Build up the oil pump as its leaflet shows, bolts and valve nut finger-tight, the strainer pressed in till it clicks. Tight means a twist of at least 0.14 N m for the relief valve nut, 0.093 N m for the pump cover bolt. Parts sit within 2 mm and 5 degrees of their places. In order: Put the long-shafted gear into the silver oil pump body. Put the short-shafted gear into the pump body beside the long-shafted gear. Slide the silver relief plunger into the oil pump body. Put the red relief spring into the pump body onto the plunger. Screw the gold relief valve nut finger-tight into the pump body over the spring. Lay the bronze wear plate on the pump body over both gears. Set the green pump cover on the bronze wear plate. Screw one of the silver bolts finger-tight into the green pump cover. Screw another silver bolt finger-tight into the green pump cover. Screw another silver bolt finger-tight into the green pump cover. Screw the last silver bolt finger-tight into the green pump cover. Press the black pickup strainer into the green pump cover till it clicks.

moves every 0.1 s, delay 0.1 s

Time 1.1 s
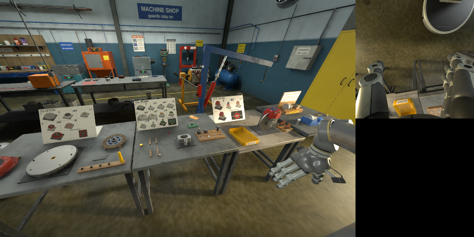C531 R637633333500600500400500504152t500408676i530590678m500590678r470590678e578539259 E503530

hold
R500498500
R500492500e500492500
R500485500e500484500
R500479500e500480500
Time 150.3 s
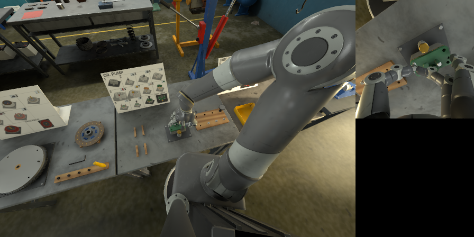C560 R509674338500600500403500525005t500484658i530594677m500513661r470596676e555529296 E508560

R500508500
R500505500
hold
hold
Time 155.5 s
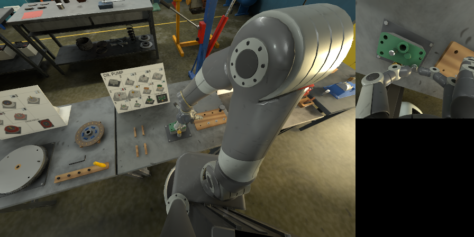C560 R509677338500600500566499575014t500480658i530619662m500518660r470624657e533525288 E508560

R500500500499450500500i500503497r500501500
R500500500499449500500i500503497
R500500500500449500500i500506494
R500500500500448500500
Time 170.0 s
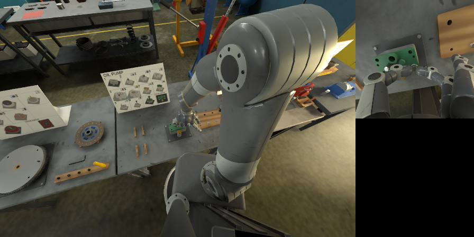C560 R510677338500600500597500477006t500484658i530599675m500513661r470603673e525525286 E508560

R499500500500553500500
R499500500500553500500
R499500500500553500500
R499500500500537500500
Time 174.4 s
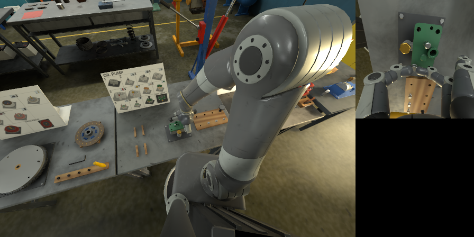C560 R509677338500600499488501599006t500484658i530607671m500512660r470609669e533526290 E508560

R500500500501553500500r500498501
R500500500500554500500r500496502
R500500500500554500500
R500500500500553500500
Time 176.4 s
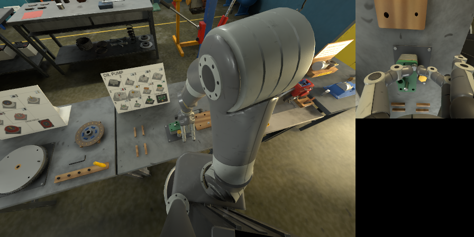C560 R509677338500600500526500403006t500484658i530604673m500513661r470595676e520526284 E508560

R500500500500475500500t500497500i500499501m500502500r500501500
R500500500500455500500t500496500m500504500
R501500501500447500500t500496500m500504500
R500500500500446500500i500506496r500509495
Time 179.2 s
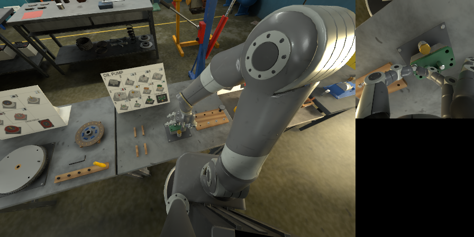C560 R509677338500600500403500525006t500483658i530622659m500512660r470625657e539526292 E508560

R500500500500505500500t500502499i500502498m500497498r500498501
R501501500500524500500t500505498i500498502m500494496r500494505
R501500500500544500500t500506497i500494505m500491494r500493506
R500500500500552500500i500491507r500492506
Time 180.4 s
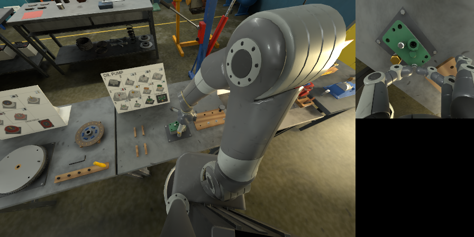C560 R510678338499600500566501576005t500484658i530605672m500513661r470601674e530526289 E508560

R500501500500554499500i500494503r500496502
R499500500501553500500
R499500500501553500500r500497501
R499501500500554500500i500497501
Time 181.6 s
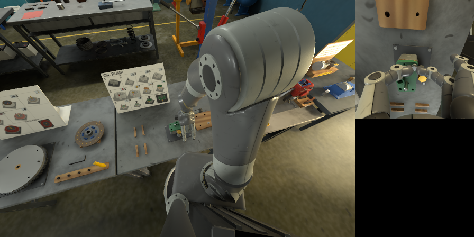C560 R509678338500600500526500404005t500484658i530595676m500513661r470594676e520526284 E508560

hold
Rt500504497m500492496
R500500500500495500500t500501499m500497499
R500500500500475500500t500499500m500501500
R500501500500455500500t500498500m500502500
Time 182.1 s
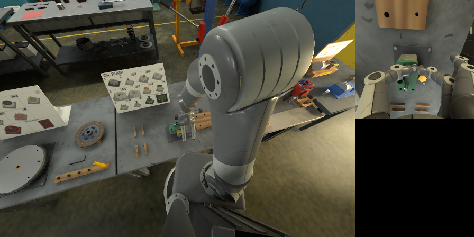C560 R509678338500600500534500406006t500484658i530595676m500513661r470594676e521526285 E508560

R500501501500447500500t500496500m500504500
R500500500500446500500t500496500m500504500
R500499500500446500500i500502499m500504500r500502499
R501500500500446500500i500512494m500502500r500513494
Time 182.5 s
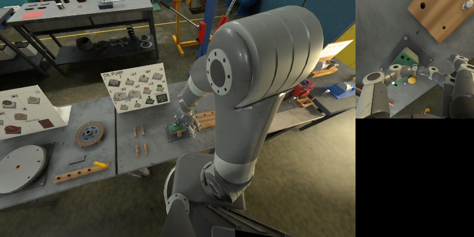C560 R509678338500600500592500460013t500481658i530595676m500517661r470594676e525526286 E508560

R500500501500447500500i500520489r500517491
R500500500500447500500r500517490
R500500500500446500500i500515490m500499499r500516489
R500500500500446501500i500512491r500514489
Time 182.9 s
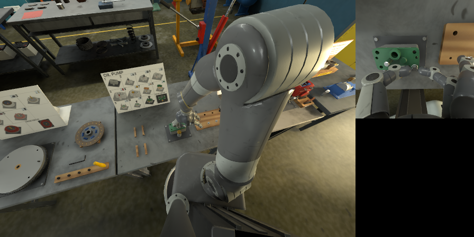C560 R509678338500600500591499541015t500480658i530613666m500518661r470611667e528526288 E508560

R500500501500447501500r500511492
R500500500500447500500i500506495r500506495
R500500500500446500500
R500500500500446500500r500501499
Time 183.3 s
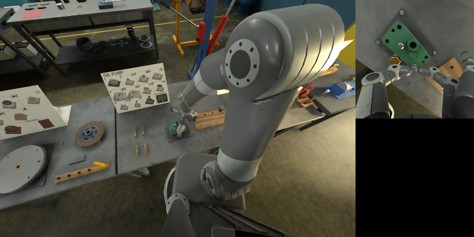C560 R509678338500600500530500595015t500480658i530624658m500518660r470624658e532526289 E508560

R500500500500447500500
R500500500500447500500
R500500500500447500500
R500500500500451500500
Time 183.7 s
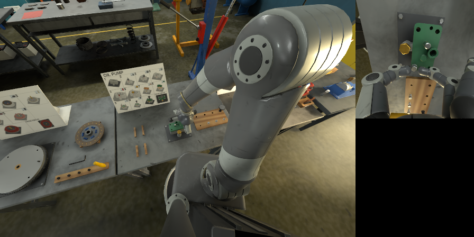C560 R509678338500600500450499586015t500480658i530625657m500518660r470624657e536526291 E508560

R500500499500470500500
R500500499500490499500
hold
hold
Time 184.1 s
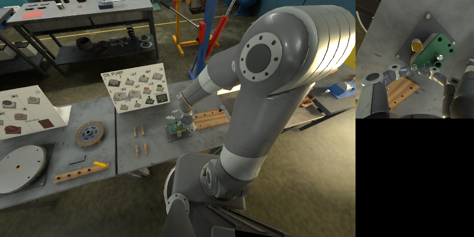C560 R509678338500600501421500561014t500480658i530625657m500518660r470625657e536526291 E508560

R500500500499477500500t500504500m500496500
R500499500499458500500t500505500m500495500
R500499500500471500500t500505500
R500500500t500504500m500495500
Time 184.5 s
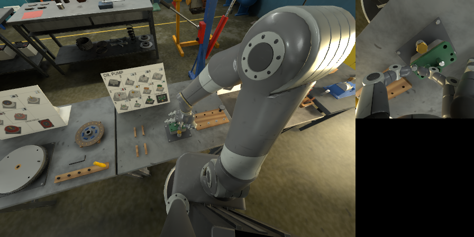C560 R509678338500600500404500528008t500483658i530625657m500514660r470625657e539526292 E508560

Rt500499500m500495500
R500500500500504500500t500501498i500499501m500497498r500499501
R500500500500524500500t500504497i500495504m500494496r500493506
R500500500500544500500t500506496i500493506m500491494
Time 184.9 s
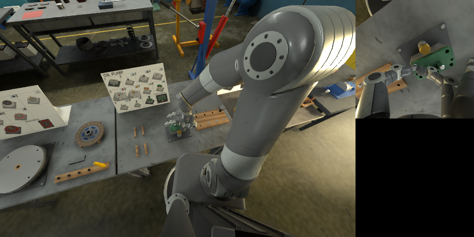C560 R509678338500600500405500532007t500483658i530624657m500513661r470624657e538526292 E508560

R500500500500552500500i500493506r500492506
R500500500500554500500t500507496i500492506m500490494r500492506
R501500500500554500500t500507497i500492506r500492506
R501500500500554500500i500492506r500492505
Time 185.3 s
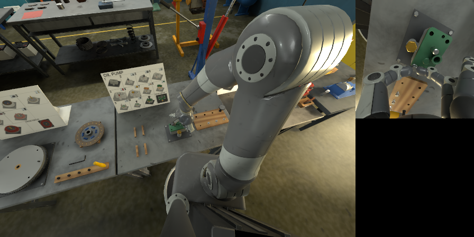C560 R509678338500600500458500591006t500483658i530615665m500513660r470615665e534526290 E508560

R500500500501554500500i500492505r500492505
R500500500501553500500i500492505r500492505
R500500500500553500500r500492505
R500500500500553500500i500494503r500492505
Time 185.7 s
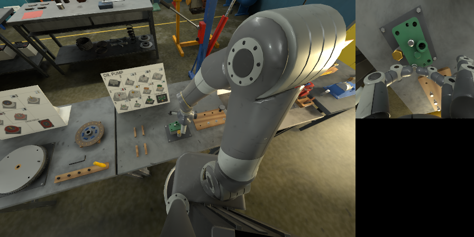C560 R509678338500600500539500592006t500484658i530606671m500513660r470605671e530526289 E508560

R500500500500553500500
R500500500500553500500i500495503r500495502
R500500500500554500500i500495502m500489494r500498501
R500500500500554499500
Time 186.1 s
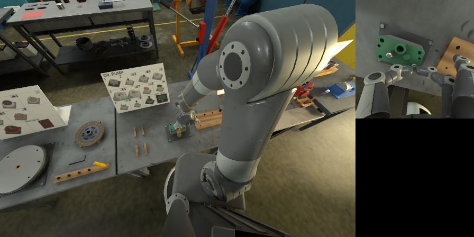C560 R510678338500600500594501533006t500484658i530601674m500513660r470597675e527526288 E508560

R499500500500553499500r500497501
R499500500500553500500i500497501r500498501
R499500500500553500500e495500497
R499500500500554500500
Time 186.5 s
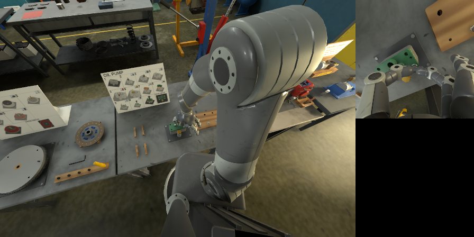C560 R509678338500600500588500452005t500484658i530596676m500513661r470595676e524526286 E508560

R499500500500554500500
R499500500500549499500
R499500500500530499500
R499500500500510500500
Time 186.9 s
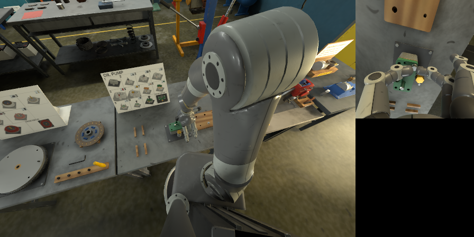C560 R509678338500600500530500405005t500484658i530595676m500513661r470596676e520526285 E508560

hold
hold
Rt500503499m500494497
R499500500500495500500t500499500m500499500
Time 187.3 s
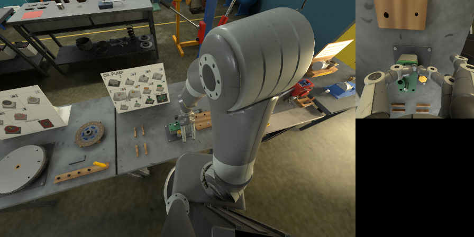C560 R509678338500600500526500403005t500484658i530595676m500513661r470596676e520526285 E508560

R499500500500475500500t500498500m500502500
R500500500500455500500t500497500m500503500
R501500501500447500500t500496500m500504500
R501500500500446500500
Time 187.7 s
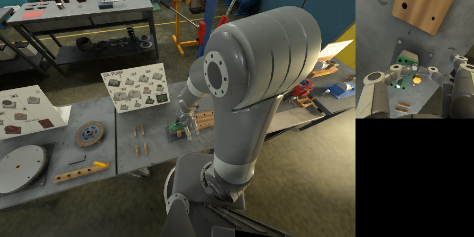C560 R509678338500600500574500433010t500482658i530595676m500516661r470596676e523526286 E508560

R500500500500446500500i500514493m500502500r500514492
R500500500500446500500i500520489m500501499r500517490
R500500501500446500500i500522487r500517490
R500500500500446500500i500516489r500516489
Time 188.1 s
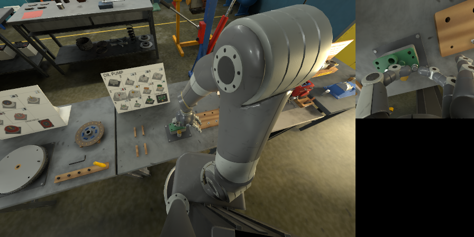C560 R509678338500600500599500511014t500480658i530612667m500517660r470611668e527526287 E508560

R500500500500447500500i500511491r500513490
R500500500500447500500i500507494r500509492
R500500500499447500500
R500500500499447500500r500505496
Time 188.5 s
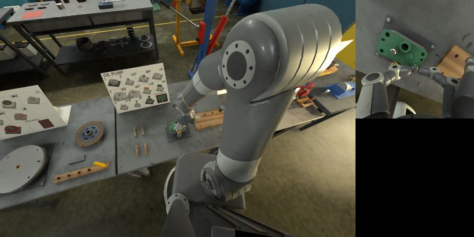C560 R509678338500600500559500581014t500480658i530623658m500518660r470620661e530526289 E508560

R500500501500446500500i500501499r500503497
R500500500500446500500i500501499r500503497
R500500500500447500500r500505496
R500500500500447500500r500503497
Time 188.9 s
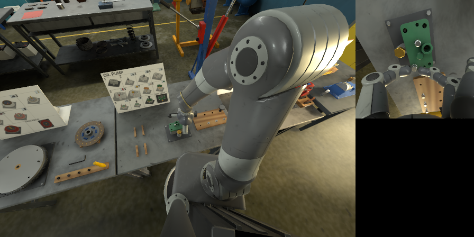C560 R509678338500600500479500598015t500480658i530624657m500518660r470619662e534526290 E508560

R500500500499446500500
R500500499499450500500r500505496
R500500500500470500500r500505496
R500500500500491500500
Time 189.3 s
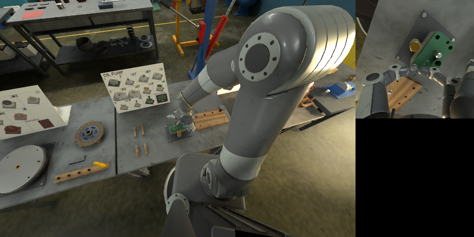C560 R509678338500600500422500562015t500480658i530625657m500518660r470622660e537526291 E508560

hold
hold
R500500500500477500500t500505500m500495500
R500500499500458500500
